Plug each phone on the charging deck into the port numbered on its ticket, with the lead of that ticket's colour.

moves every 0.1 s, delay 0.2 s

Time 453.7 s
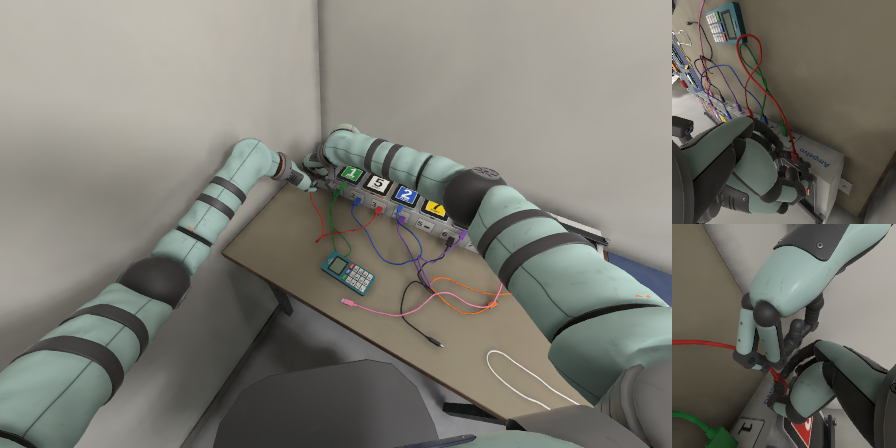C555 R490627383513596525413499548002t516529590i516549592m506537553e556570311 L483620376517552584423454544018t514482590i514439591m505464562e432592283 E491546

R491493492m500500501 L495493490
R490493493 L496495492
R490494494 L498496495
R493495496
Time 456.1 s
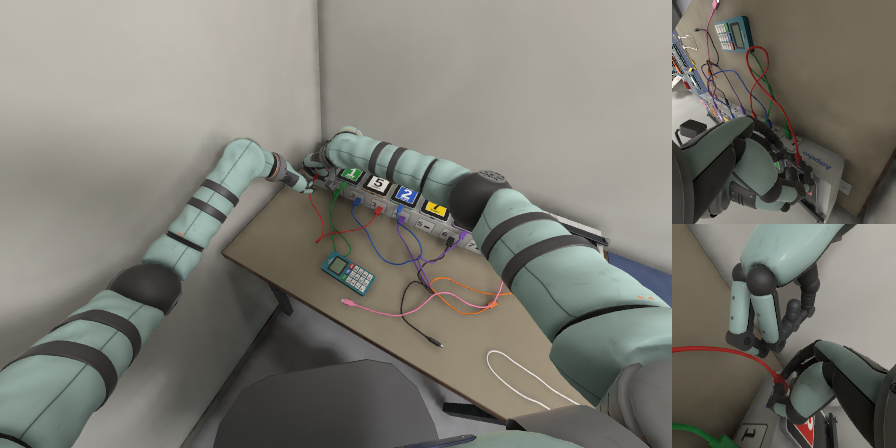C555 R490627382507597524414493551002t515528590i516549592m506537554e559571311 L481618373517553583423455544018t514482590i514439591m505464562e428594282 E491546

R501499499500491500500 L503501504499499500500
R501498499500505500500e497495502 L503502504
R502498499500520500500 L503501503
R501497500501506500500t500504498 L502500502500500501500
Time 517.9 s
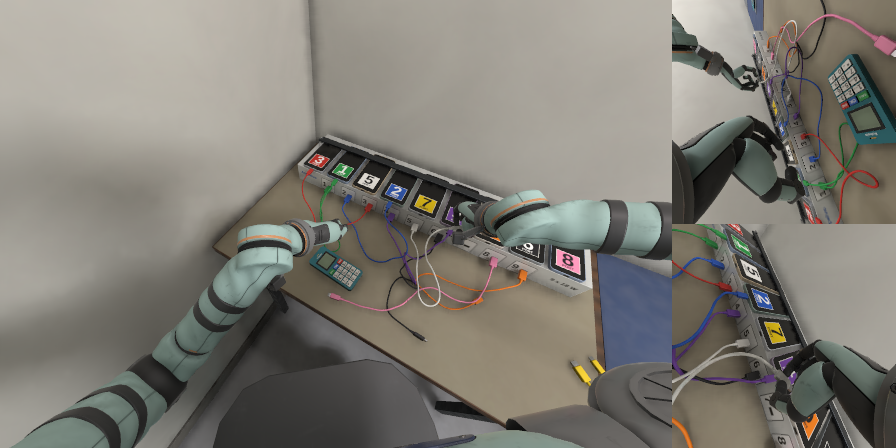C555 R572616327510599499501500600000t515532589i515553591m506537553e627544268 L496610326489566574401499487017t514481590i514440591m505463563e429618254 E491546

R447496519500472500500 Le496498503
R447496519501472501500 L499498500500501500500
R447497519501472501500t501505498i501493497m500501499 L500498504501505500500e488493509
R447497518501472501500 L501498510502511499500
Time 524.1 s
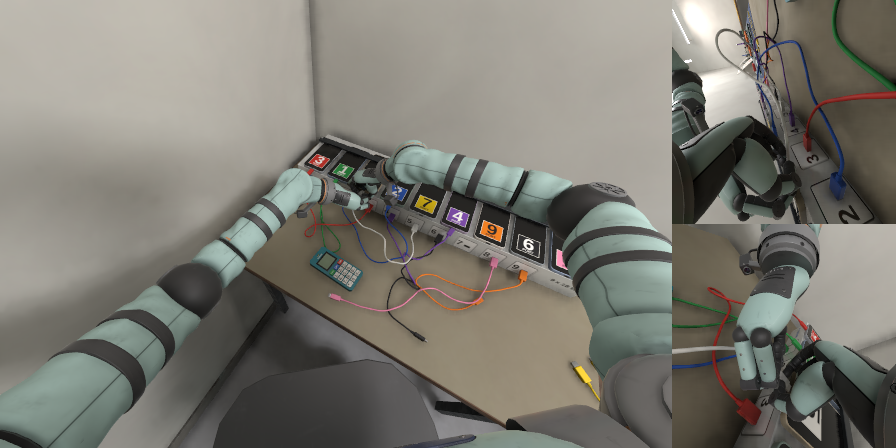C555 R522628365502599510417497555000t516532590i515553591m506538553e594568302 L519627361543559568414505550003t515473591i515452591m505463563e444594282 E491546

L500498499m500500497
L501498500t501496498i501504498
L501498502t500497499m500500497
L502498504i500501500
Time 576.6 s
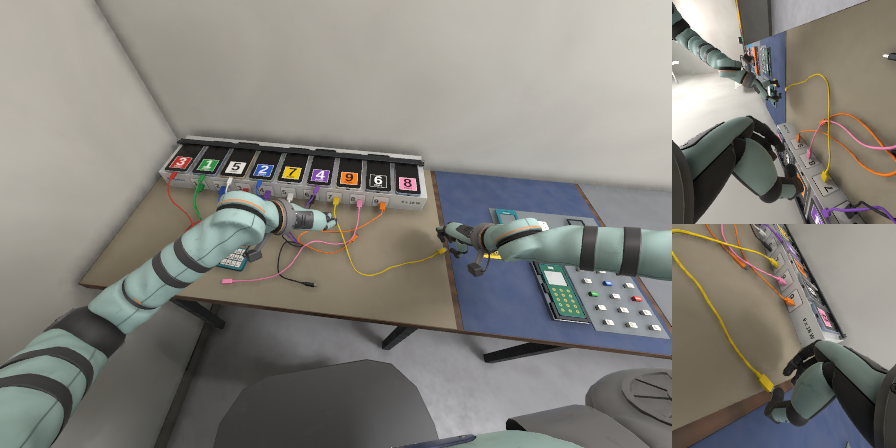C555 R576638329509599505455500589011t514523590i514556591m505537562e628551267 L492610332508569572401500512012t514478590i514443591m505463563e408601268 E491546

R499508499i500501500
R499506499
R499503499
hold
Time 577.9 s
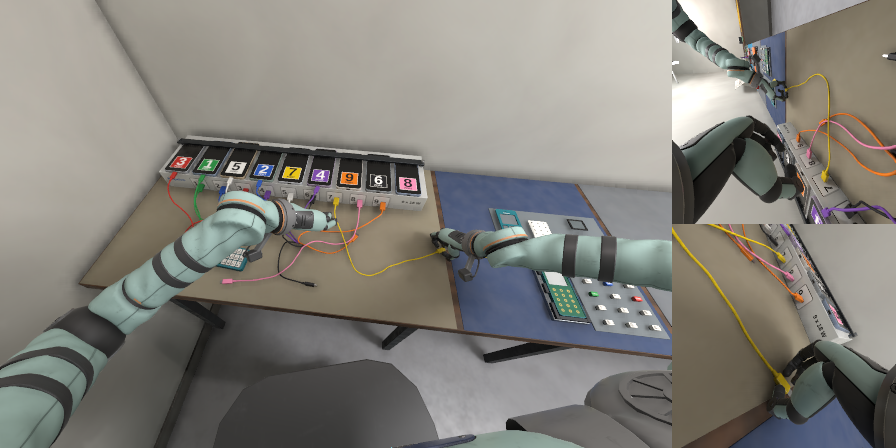C555 R575644329509599505455499589006t514527590i515554591m505536563e627557268 L492610332508569572401500512012t514478590i514443591m505463563e408601268 E491546

Ri500496500
Ri500496501
Ri500496501
Ri500496501
Ri500496500
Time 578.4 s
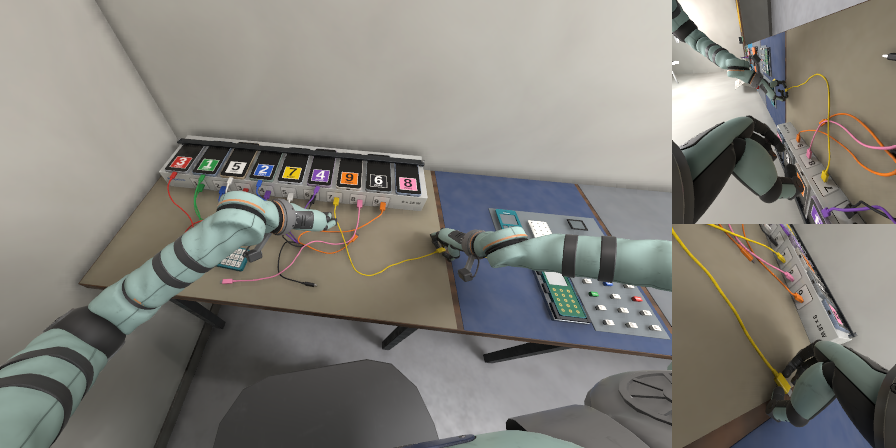C555 R575644329509599505455499589008t514524590i515552591m505536563e627557268 L492610332508569572401500512012t514478590i514443591m505463563e408601268 E491546

Ri500495500
hold
Ri500496501
Ri500496501
hold
Ri500496501
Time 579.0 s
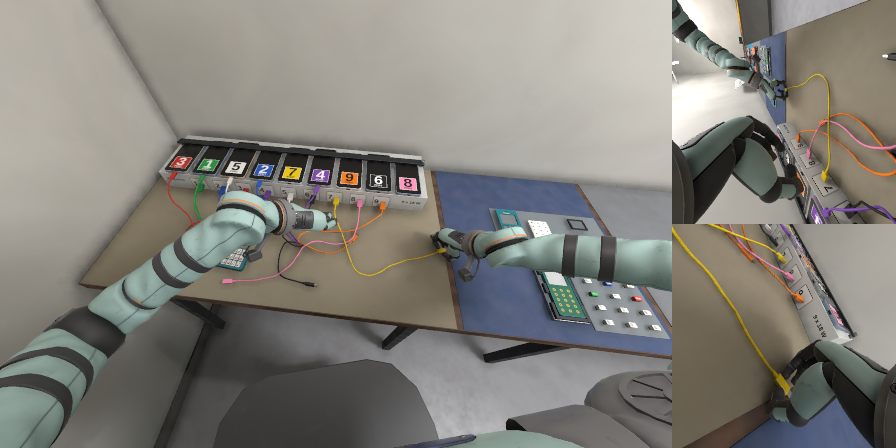C555 R575644329509599505455499589007t514524590i515550591m505536563e627557268 L492610332508569572401500512012t514478590i514443591m505463563e408601268 E491546

Ri500496501
Ri500496501
Ri500495500
hold
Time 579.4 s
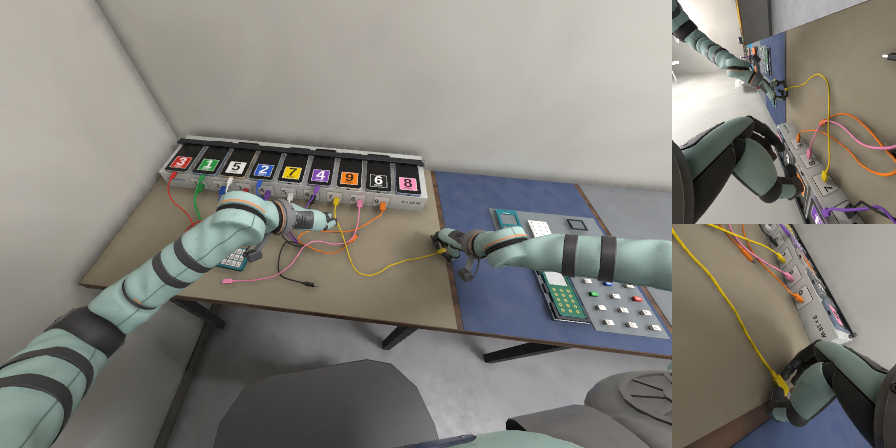C555 R575644329509599505455499589006t514524590i515548591m505536563e628557268 L492610332508569572401500512012t514478590i514443591m505463563e408601268 E491546

Ri500499500
Rt500503499i500498499m500500499
Rt501506498i501496498m500500497
Rt501508497i501493497
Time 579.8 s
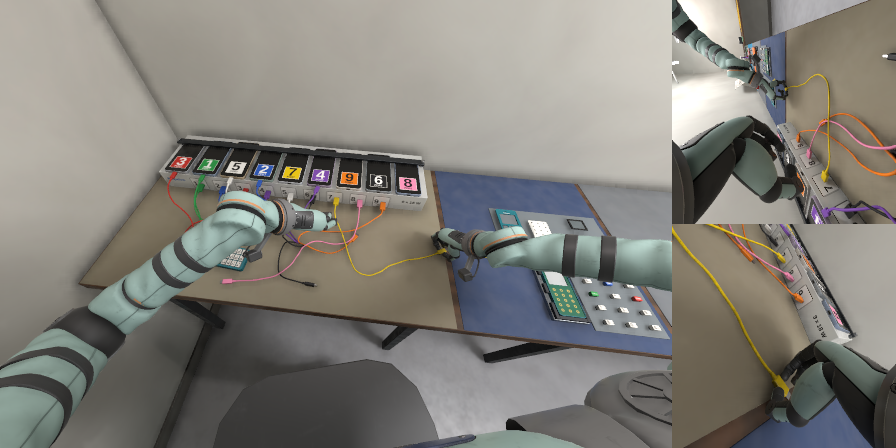C555 R575644329509599505455499589005t514523590i516546591m505536563e628557268 L492610332508569572401500512012t514478590i514443591m505463563e408601268 E491546

R501500497t501506498m500500497
R501498497m500500497
R500494498500499499500t501506498i502492497
R500488499t501507497m500500497
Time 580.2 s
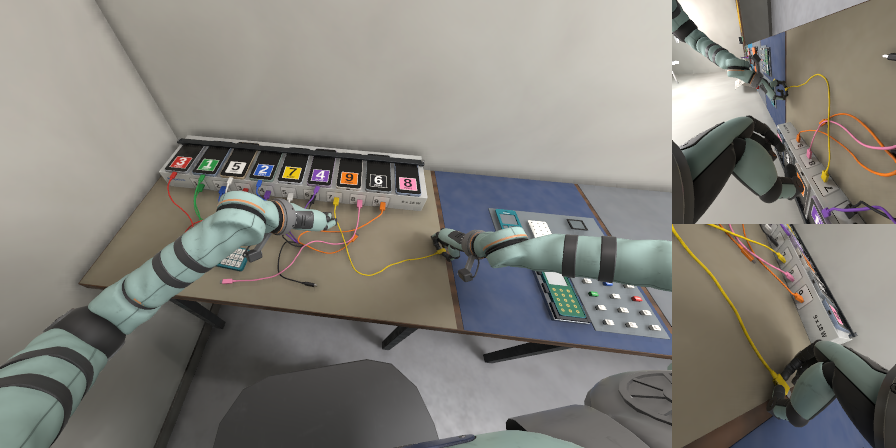C555 R575644329509599505455500589003t514526590i516547591m506536560e627557268 L492610332508569572401500512012t514478590i514443591m505463563e408601268 E491546

R499479499
R498471499
R497464500m500500497
R497460501
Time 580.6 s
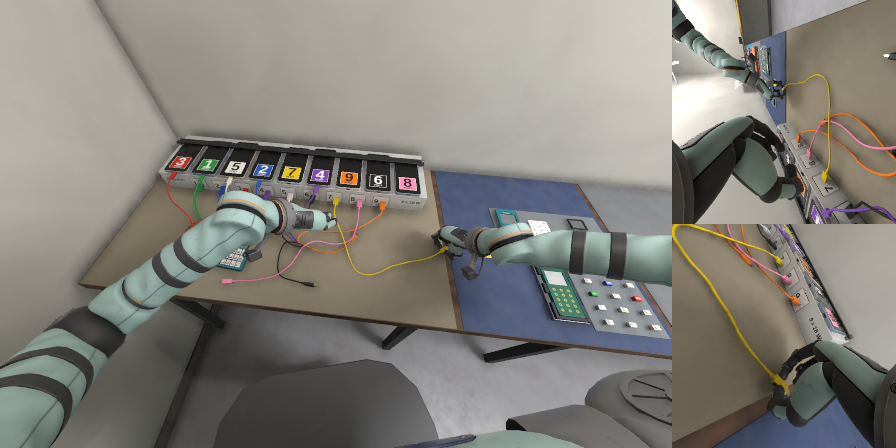C555 R575639329510599505454500589002t515526590i518546592m506536557e628553267 L492610332508569572401500512012t514478590i514443591m505463563e408601267 E491546

R496462501
R495466501
R496474501m500501499
R497483501
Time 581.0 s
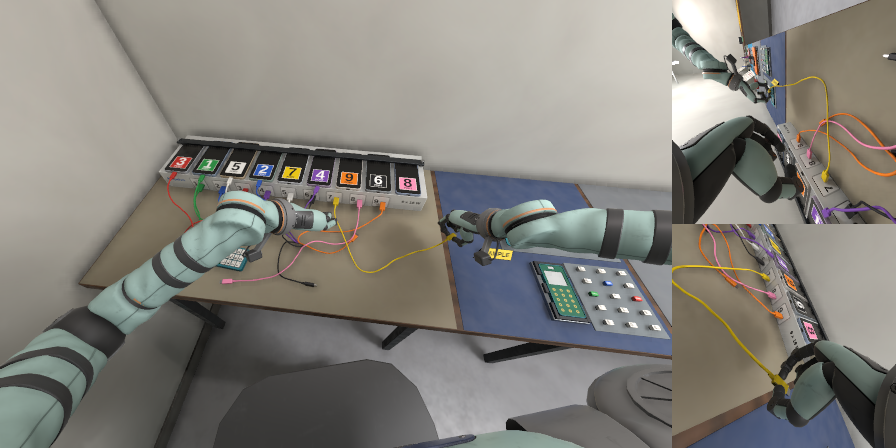C555 R574624329510599505455500589002t514526590i518546592m506537554e628542265 L492610332508569572401500512012t514478590i514443591m505463563e408601268 E491546

R498491500
hold
hold
hold
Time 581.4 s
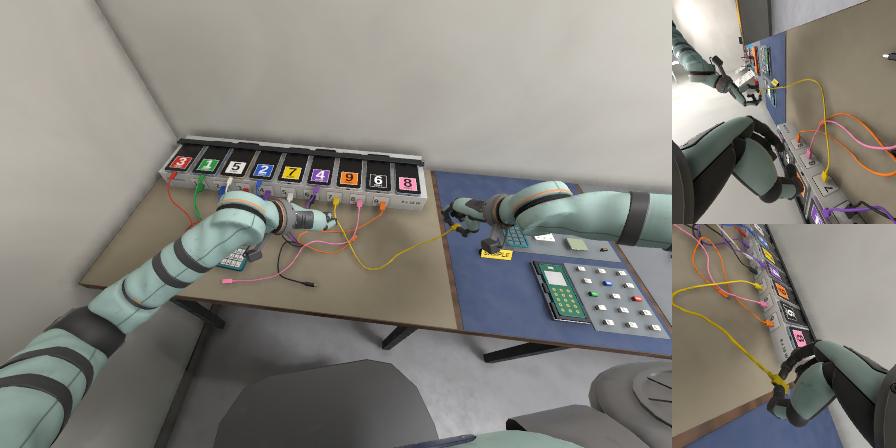C555 R573616330510599505455500589003t514526590i518546592m506537553e628538263 L492610332508569572401500512012t514478590i514443591m505463563e408601268 E491546

hold
B500500501
B505503510
B512507527
B520512544
B525516555
B528517560
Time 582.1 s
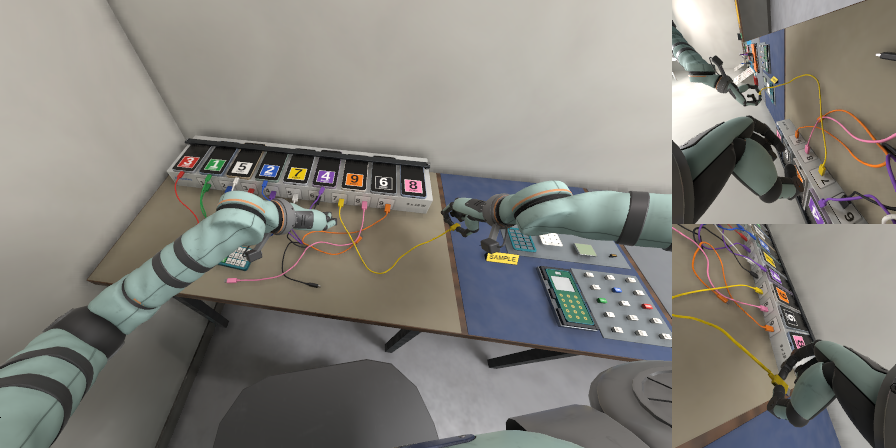C554 R572616331509599505454499589003t514526590i518546592m506537553e627538265 L491610333508569572401499512012t514478590i514443592m505463563e406601269 E491546

B526516558
Rt502507497i499492495 B522514548
B515510533
B507504515
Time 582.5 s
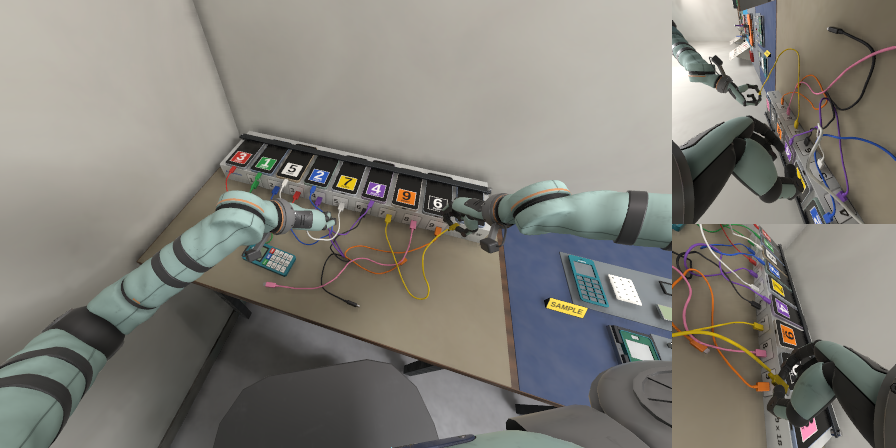C555 R573616330510599504454501589003t514526590i518546592m506537553e629538262 L492611332508570571401500512012t514478590i514443592m505463563e409600266 E491546

Rt502507497i501493496 L502498496500500500500
hold
L501499500
hold
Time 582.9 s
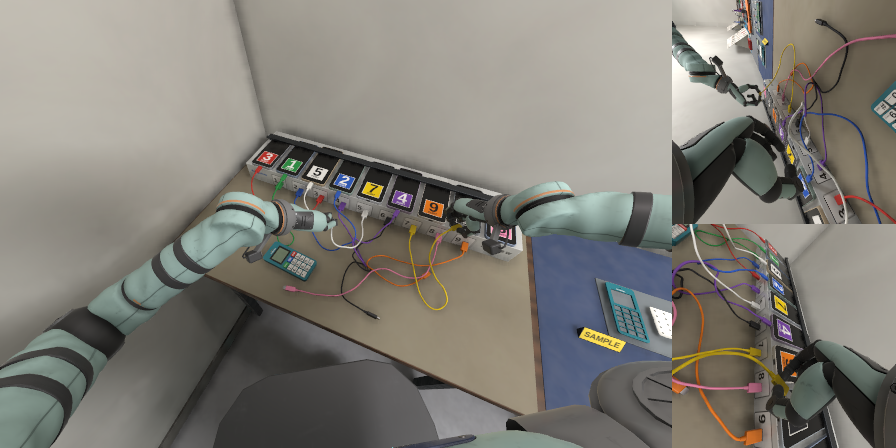C555 R573616329510599505455500589003t516526591i516546592m506537553e629537262 L493610332509569572401500512012t514478590i514443592m505463563e409601267 E491546

hold
hold
hold
hold
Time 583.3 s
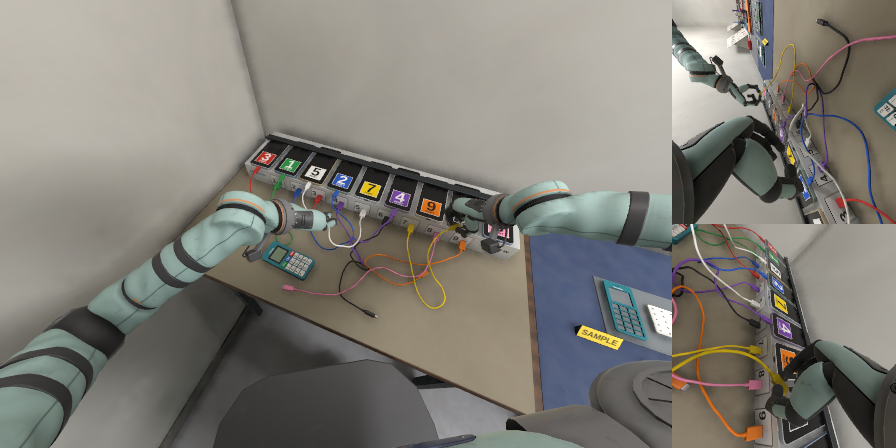C555 R573616330510599505454500589003t516526591i516546592m506537553e628538263 L492611332509570571401500512012t514478590i514443591m505463563e408601267 E491546

hold
hold
hold
hold
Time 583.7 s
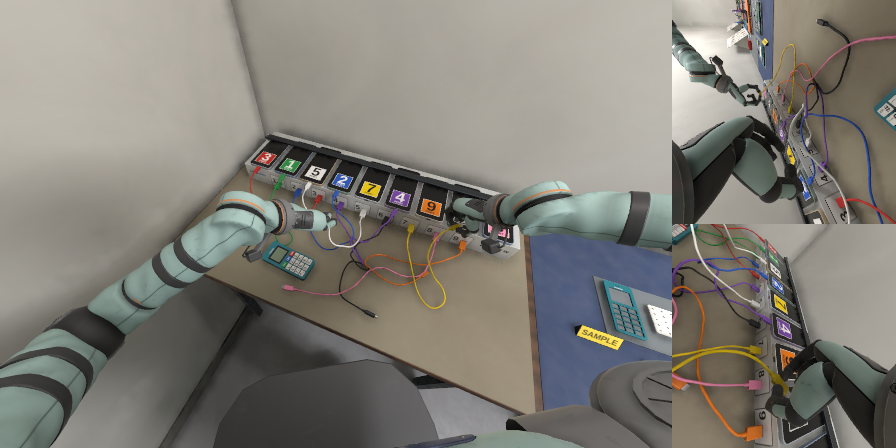C555 R573616330510599505455500589003t516526591i516546592m506537553e628538264 L492610332509569571401500512012t514478590i514443591m505463563e408601268 E491546

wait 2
R498498499 L498498499t500501500
R492498500500498500500 L493497497t500504500i500496500
R484497501500496500500t500507497 L487496495
R473496502500493500500 L477494492
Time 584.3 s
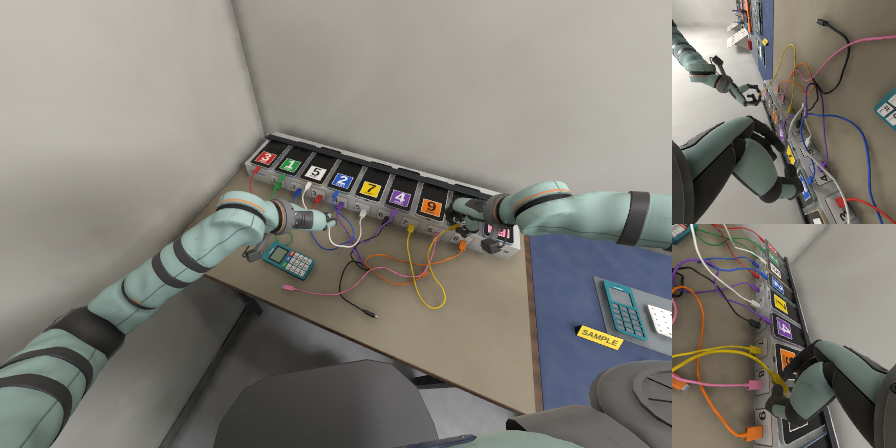C555 R573616330510599505455500589003t516526591i516546592m506537553e628538264 L492610332509569571401500512012t514478590i514443592m505463563e408601267 E491546

R462495504501490500500 L469492488
R452494506501487500500 L465491487
R445494506500486500500 L465491488
R442494506500485501500 L472492490e479491484
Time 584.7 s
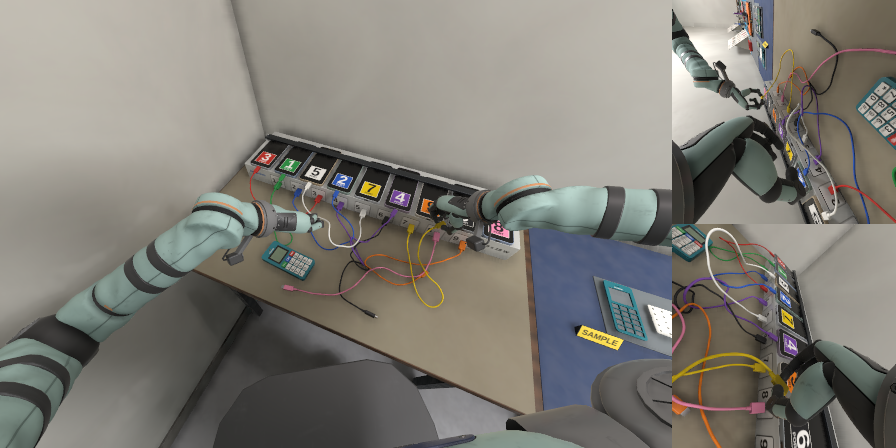C555 R562615332509599506446500584003t516526591i516546592m506537553e626543270 L483608329509569572401500512018t514482590i514439592m505463563e399598263 E491546

R443494506500485501500 L482495493
R443494507500485501500 L491497496
R443494507501484501500 L498498499
R444494506501484501500 L505499501500501500500
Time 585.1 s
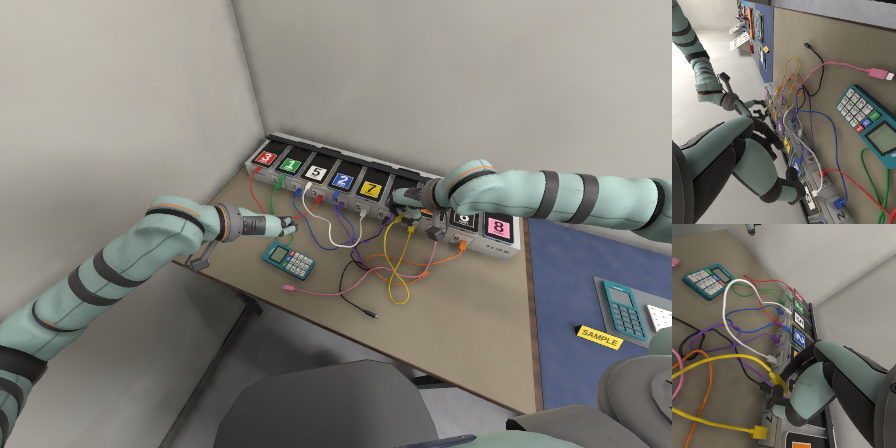C555 R537613335507599508428500570003t516526591i516546592m506537553e617553286 L471606325509569571401500512018t514482590i514439592m505463563e390594256 E491546

R445494506500485501500 L513499503500503499500
R453496507500487501500t499507496 L523500505500505499500
R465499508501489501500 L532501508500507499500
R484503510501492501500 L541501511500509498500
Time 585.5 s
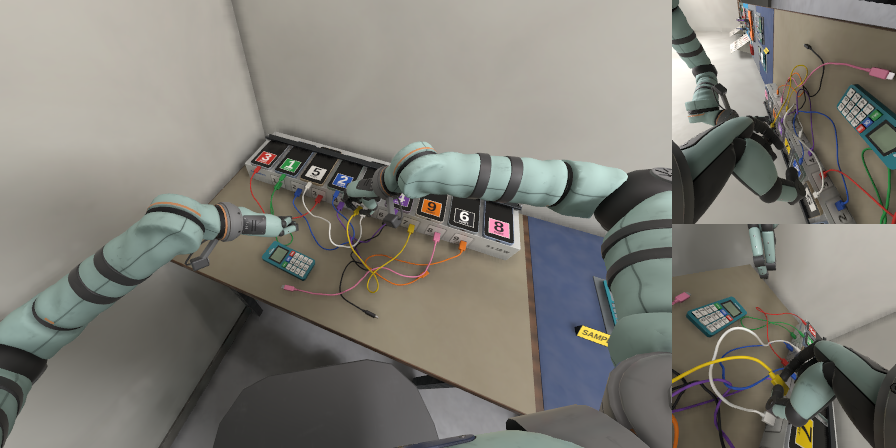C555 R512611339505600509414500551003t516526591i516546592m506537553e600559301 L473606326510569571401501514018t514482590i514439592m505463563e391594258 E491546

R502508511501495501500 L547502513500511498500e534504528
R516512511500497501500 L547503514500511498500e537503526
R525515511500499500500 L544505514500509498500e536501523
R525516511 L537509516500507499500e533501519
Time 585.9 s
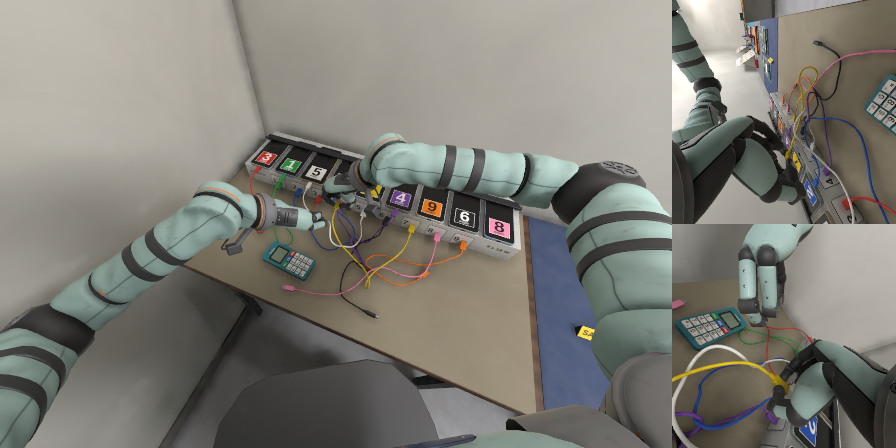C555 R504613343503599510408499539003t514526590i515546592m506537553e593562305 L490607331521569569404503527018t514482590i514439592m505463563e403596268 E491546

R520515510 L529513517500505499500
R514512509 L520515517
R510510506 L513515515
R506507504 L508512511
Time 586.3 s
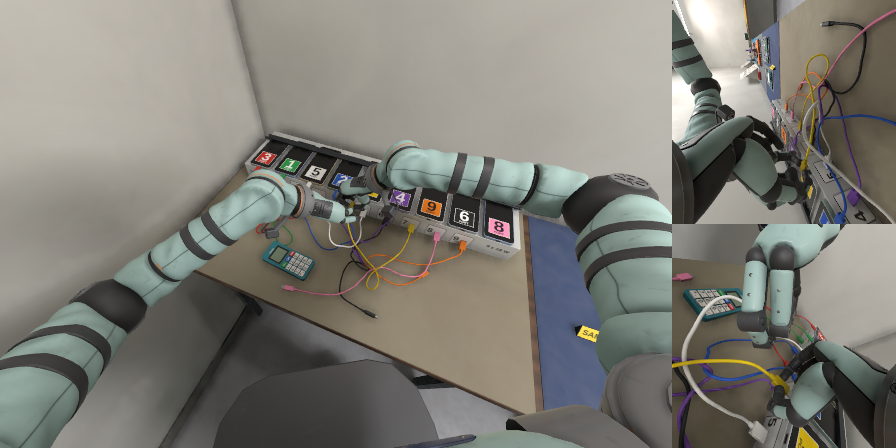C555 R514621349503600510408499538003t514526590i515546592m506537553e597564301 L507612338530569565407505538018t514482590i514439592m505463563e417596277 E491546

R503504502 L504507506
R501501500 L501502502500500500500
hold
L499499499
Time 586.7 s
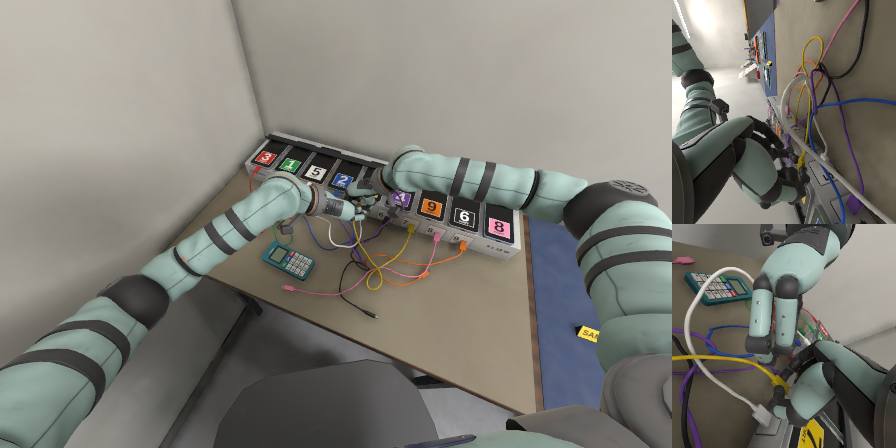C555 R517625351503600510408499538003t514526590i515546592m506537553e598566300 L511617343531569565408505538018t514482590i514439592m505463563e423597278 E491546

Ri502492495
hold
hold
hold
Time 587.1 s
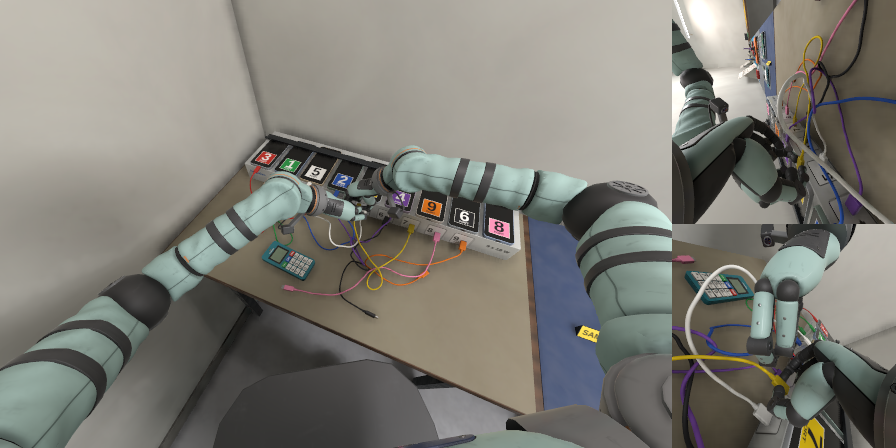C555 R517625351503599510408499538003t514526590i516546592m506537553e598566300 L512618344531570565408505538018t514482590i514439592m505463563e423597278 E491546

hold
hold
hold
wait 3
R504500502499501500500
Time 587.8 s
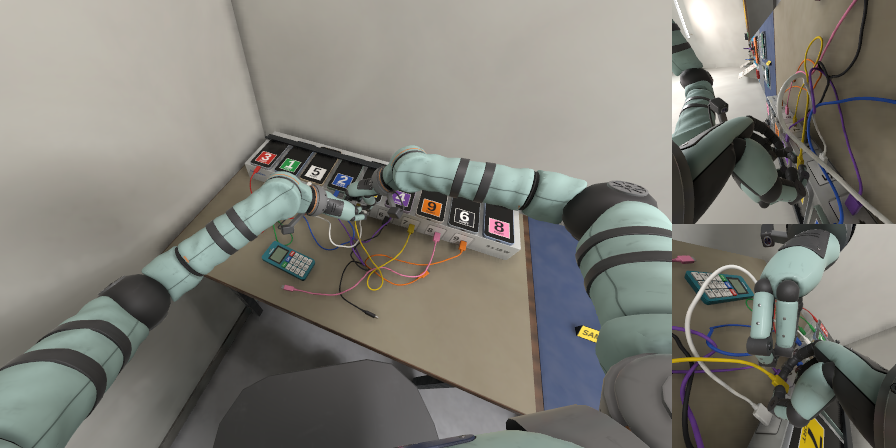C555 R517625351503599510408499538003t514526590i518546592m506537553e598566300 L512618344531570565408505538018t514482590i514439592m505463563e423597278 E491546

R508502505497503500500e499497501 L500498499
R509502507497503500500t502506497 L501499500
R509502507497503500500 L501499501
R506503505 L502500501
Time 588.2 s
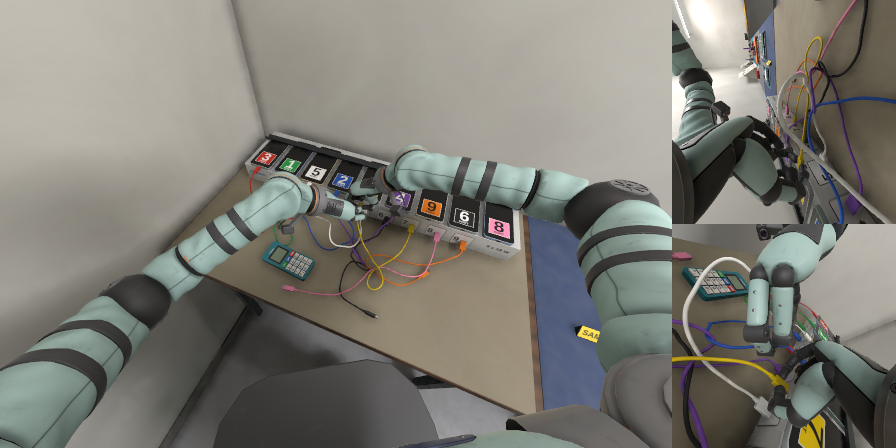C555 R520626353503600507409500541003t514526590i518546592m506537553e598566300 L512618344531569565408505538018t514482590i514439592m505463563e424597278 E491546

R503502504 L504500502
R501500502 L505501502
R500499501500499500500 L506502502
R500499501500493500500 L506502503
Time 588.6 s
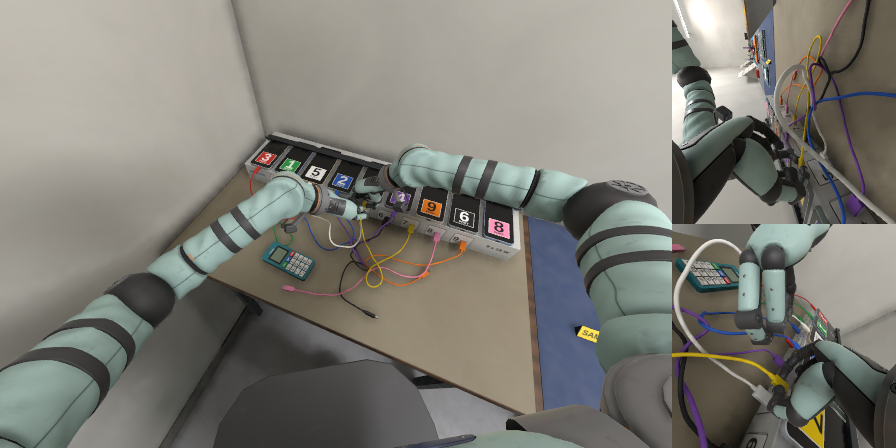C555 R522628355503600504409501542003t514526590i518546592m506537553e598566300 L513619345531570565408505538018t514482590i514439592m505463563e425596279 E491546

R500499500500491500500 L505501503
R500498500500506499500 L505501503
R500498499501520500500 L504501502
R500497499501506500500 L503500501
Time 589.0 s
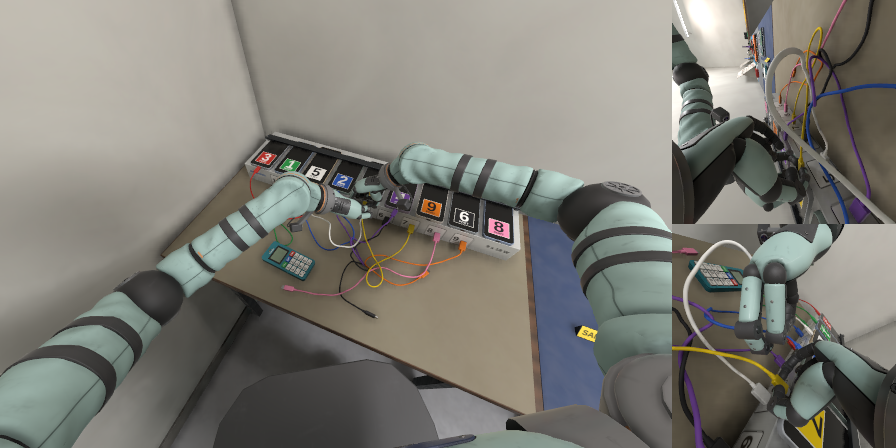C555 R522628356503600504407501537003t515526590i518546592m506537553e597567301 L516620347531570565408505538018t514482590i514439592m505463563e428596280 E491546

R500498499500486500500 L502499500
Rt502505498
R499498500500500500500t502506497
R499498500500504500500
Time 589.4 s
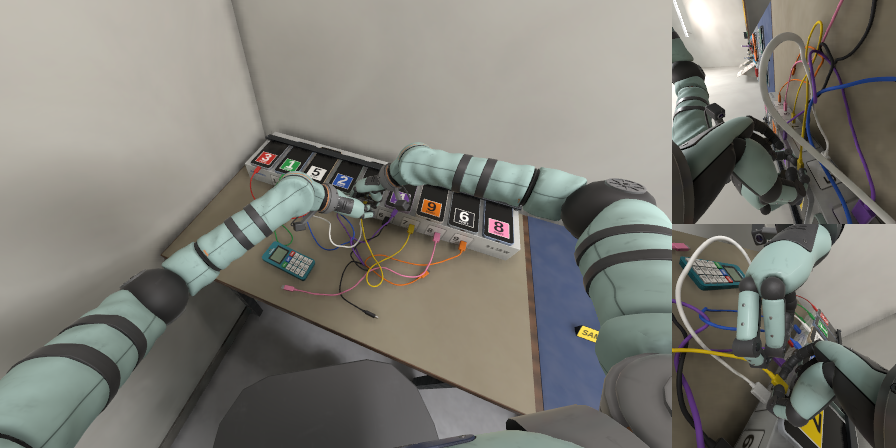C555 R523628356503600505407501538003t515526590i518546592m506537553e597565301 L517621348531569565408505538018t514482590i514439592m505463563e430596281 E491546

hold
hold
R500499499
hold
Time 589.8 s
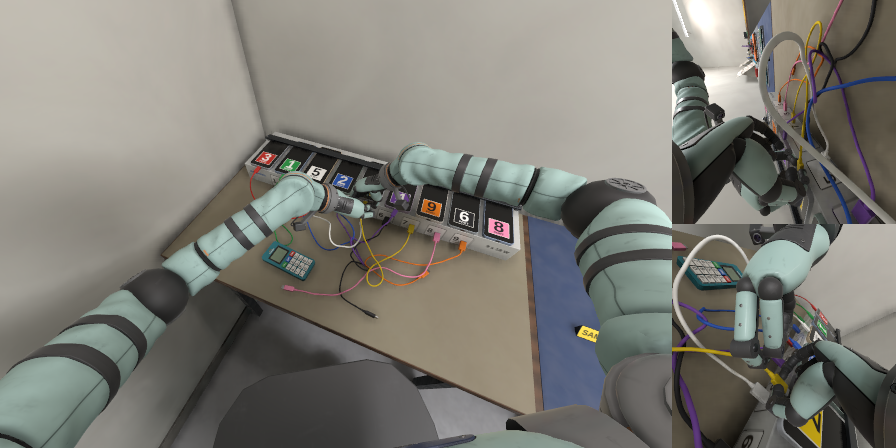C555 R523628357503600505409501541003t516526590i518546592m506537553e597565301 L517621348531569565408505538018t514482590i514439592m505463563e430596281 E491546

hold
hold
R499498499500501500500t501508497i500490494 L503503502t500497500i500503500
Rt502512494i501487491 L507507504t500495500i500505500
R500499499500501500500 L509509505
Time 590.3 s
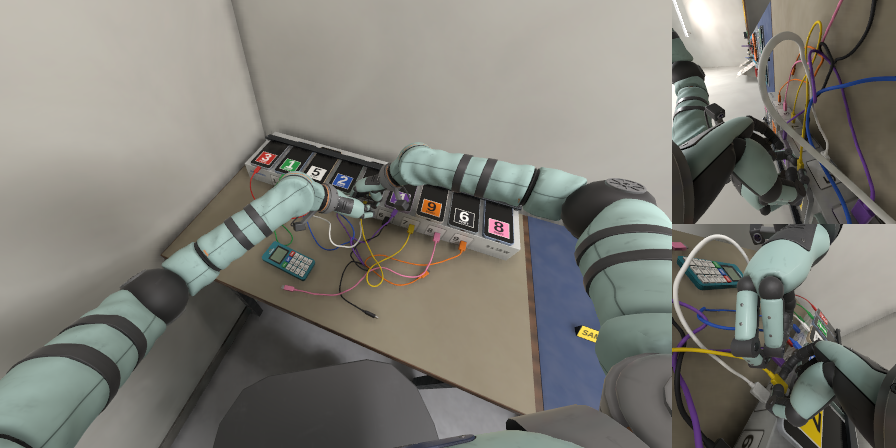C555 R523628357503600505409501541003t516526590i518546592m506537553e597565301 L517621348531569565408505538018t514482590i514439592m505463563e430596281 E491546

R500499499500502500500t502514494i502485491 L510510506i500505500
R500499499 L507508505t500498500i500505500
L503506504i500505500
Lt500498500i500505500
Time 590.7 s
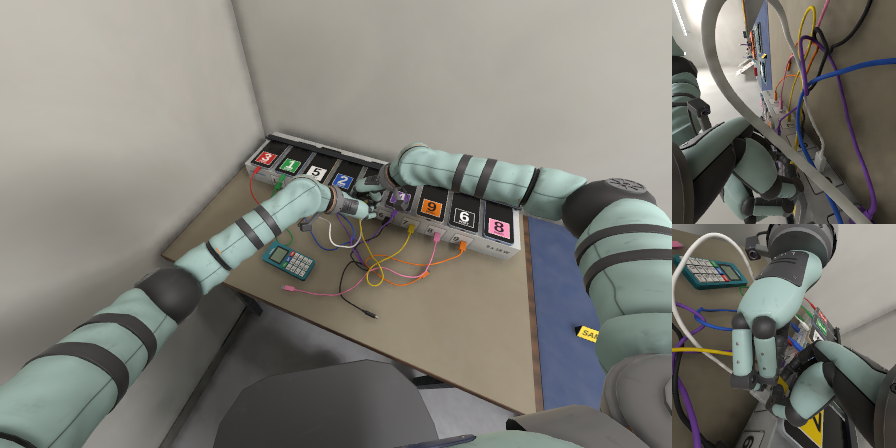C555 R522628357503600504410501543003t516526590i516546592m506537553e597565301 L521626351531570565408505538011t514477591i514444592m505463563e436596281 E491546

Lt501497500i501505500
L499498499t500497500
Lt500497500
Lt500497500
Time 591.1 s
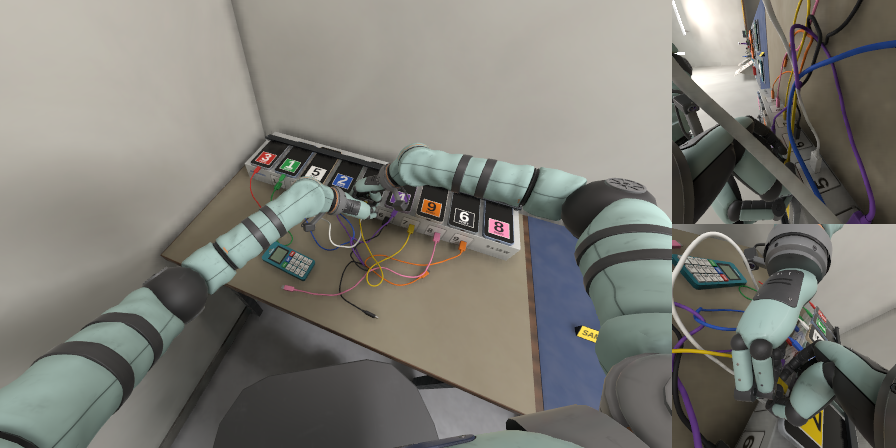C555 R522628357503600504410501543003t516526591i516546593m506537553e597565301 L522628352531570565408505538006t514475591i515450592m505463563e438596281 E491546

Lt500497500i500501500
Lt500496500
Lt500499499i500503499m500500499
Lt501495497i501506497m500500498
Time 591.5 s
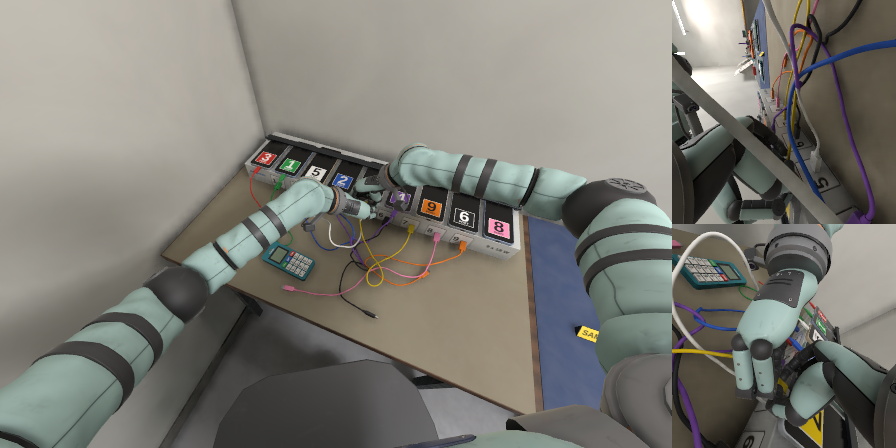C555 R522628357503600504410501543003t516526591i516546593m506537553e597565301 L522628352531570565408505538002t515472591i516452592m505463563e438596281 E491546

L500499500t501490494i502511494m500500497
L501499502t500499501i500498501m500500501
L501498504t500499501
R500498500500501500500 L502498506i499496502m500500502
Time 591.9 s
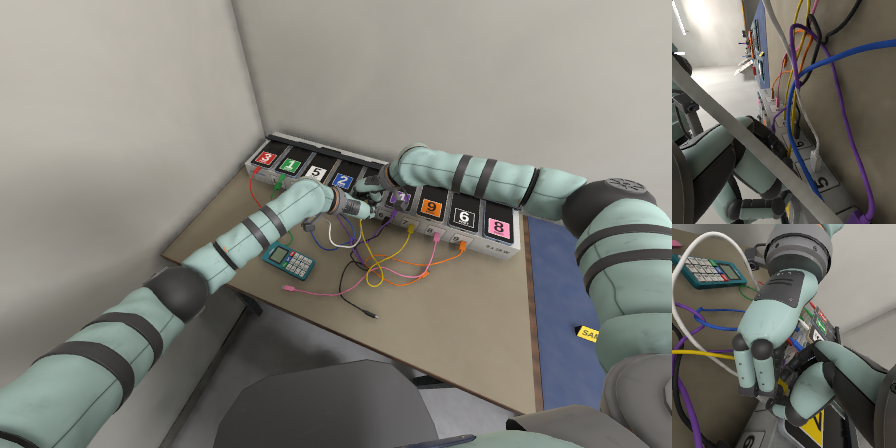C555 R523628357503600504410501543003t516526591i516546593m506537553e597565301 L522628352531570565408505538000t515469589i516455590m505463561e438596281 E491546

R501498502 L502499507
R502498503501501500500 L503499509i499497502
R502499504 L503500511501499500500i499499501
R502500504500501500500 L502500510t499497499i500503499m500500499
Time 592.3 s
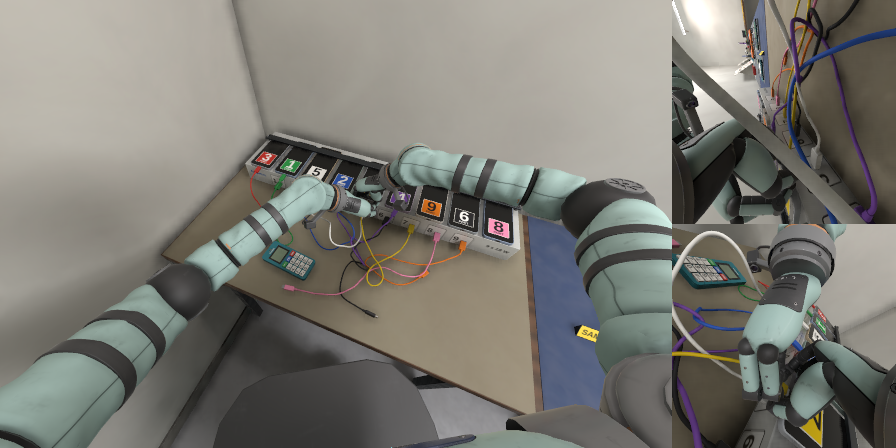C554 R523628358503600505410501544003t515526591i516546593m506537553e597566302 L523627355531569565408505538000t516468589i516453590m505463562e440595283 E491546

R502500503 L502501509t500493497i501508497m500500497
Lt501489495i502511495
Lm500500497
Lm500500497
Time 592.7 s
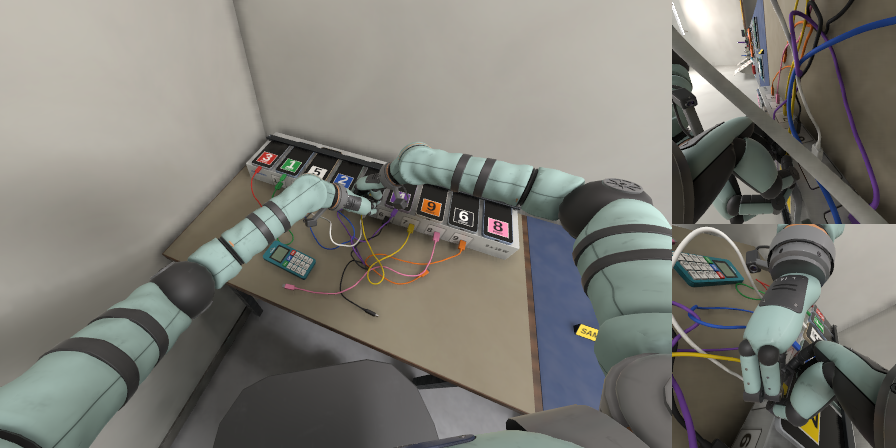C554 R523628360503600505410500545003t515526591i516546593m506537553e597566303 L523627357531569566408505538000t516468588i516453589m505463562e442594285 E491546

R502500502
R501500500t501514493i503485489
R500500498 Lm500500497
L501501504
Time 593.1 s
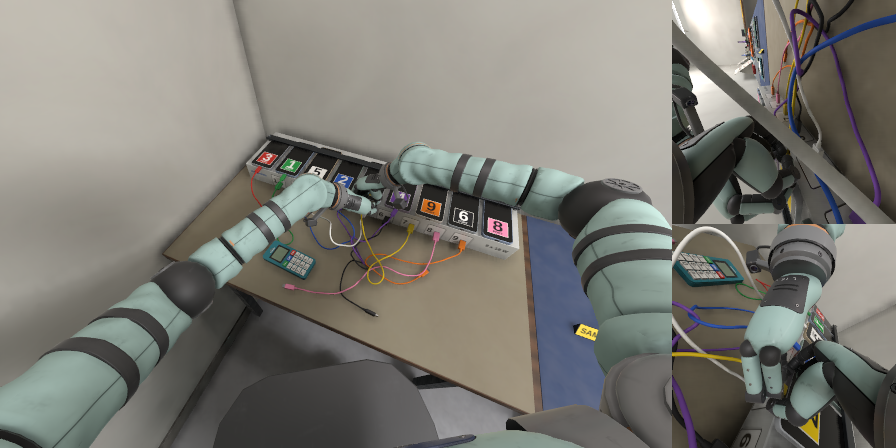C554 R523628360503600505410500545003t515526591i516546593m506537553e597566303 L523627357531569566408505538000t517468588i516453589m506463558e442594285 E491546

R500500499 L501501501499500500500
L501501501m500500498
hold
hold
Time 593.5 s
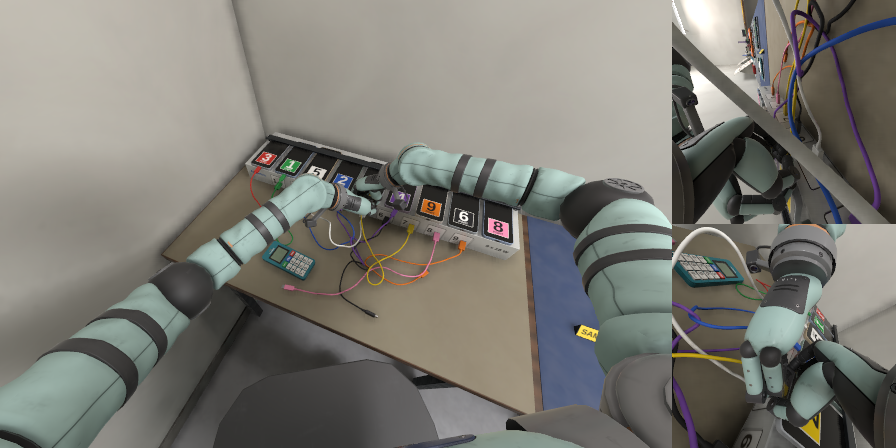C554 R523628358503600505411500545003t515526591i516545593m506537553e597566302 L523627355531569565408505538000t517468589i516454590m506463555e441594283 E491546

L501499501t500494497i501506497
L500499500t500500499i500501500m500500501
R500499499 Lt500501500i500499500
L499498499t500502500i500498500
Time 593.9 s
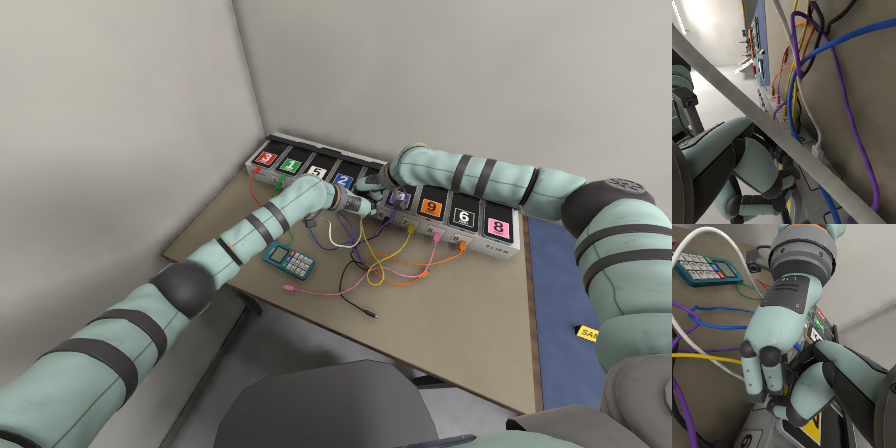C555 R523628358503600505411500545003t515526591i515546593m506537553e597566302 L523627355531569565408505538000t517468589i516454590m506463554e441594283 E491546

R500498498 L499496496t500503500i500497500
R499498498 L498493492t500504500i499496500
L493489487t499509502i499490501m500500503
L488486485t498510501i498489501m500500505
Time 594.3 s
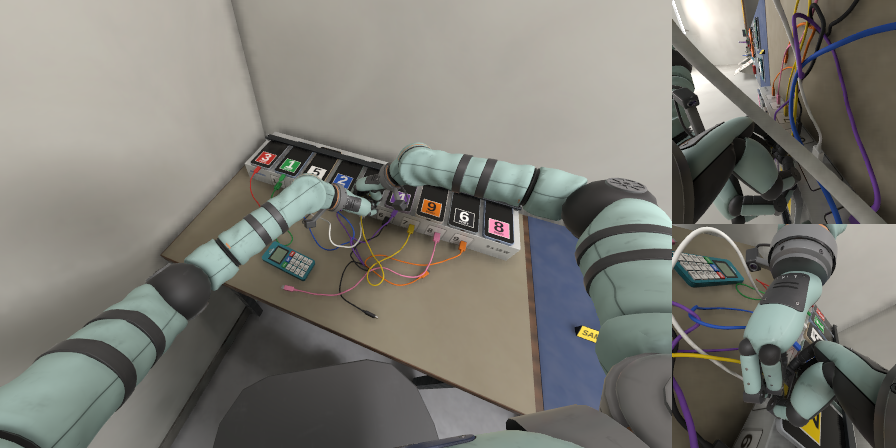C555 R523628357503600505411500545003t515526591i515546593m506537553e597565301 L523627354531569565408505538000t517470589i516452590m506463555e440595282 E491546

L488486487t498509501i499490501m500500505
L490488490t498505501m500500505
L494493494
hold
